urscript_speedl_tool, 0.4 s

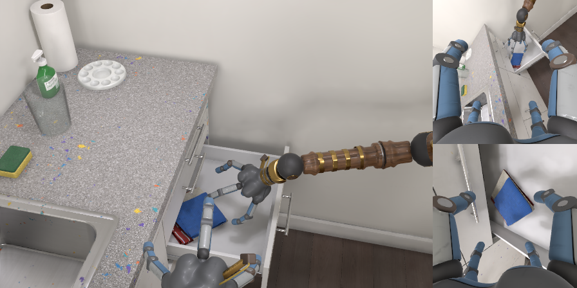R 29 1249 1039, -67 72 19, 29 49 -82, 166, tips 0 -93 179, 92 0 179, 0 93 179, -93 0 179. L -35 819 525, 1 50 86, 99 10 -8, 195, tips 0 110 179, 110 0 179, 0 -110 179, -110 0 179. Camera 1418, -1 69 72, 100 1 0

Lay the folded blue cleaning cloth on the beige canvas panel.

speedl(in_tool([-0.052, -0.068, -0.194, 0.10, 0.20, 0.09]), a=5) # right
rq_move(1) # right
set_thumb([0.000, -0.029, -0.001]) # right
set_index([0.029, 0.000, 0.001]) # right
set_middle([0.000, 0.027, 0.001]) # right
set_ring([-0.026, 0.000, 0.001]) # right
speedl(in_tool([0.000, 0.001, -0.001, 0.00, 0.00, 0.00]), a=5) # left
rq_move(0) # left
set_thumb([0.000, 0.000, 0.000]) # left
set_index([0.000, 0.000, 0.000]) # left
set_middle([0.000, 0.000, 0.000]) # left
set_ring([0.000, 0.000, 0.000]) # left
